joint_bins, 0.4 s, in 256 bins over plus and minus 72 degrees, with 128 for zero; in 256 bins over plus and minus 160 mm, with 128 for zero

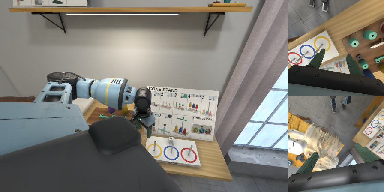R joints 127 33 -74 96 -65 115 -108, 402 -159 498, 0 0 -100, 0 100 0, 110. L joints 75 81 -77 122 78 -80 46, 344 398 138, 1 0 -100, -8 100 0, 64. Torso joints 495. Base. Head 53 34. Camera 97 70 638, 50 66 -56, 80 -61 0

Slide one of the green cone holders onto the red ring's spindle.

128 128 128 128 128 128 128 255 118 141 124 120 129 145 118 149 128 128 128 128 128 128
